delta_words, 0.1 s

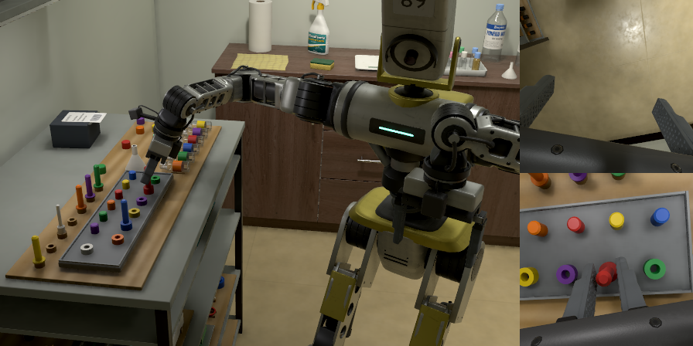R -265 667 1317, -42 91 0, -1 0 100, 22. L 288 547 835, 0 100 0, 83 0 -56, 110. Base. Camera 1607, 0 45 90, 100 -1 0

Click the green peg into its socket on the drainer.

R up 9 tipaway 0 open 5 L right 0
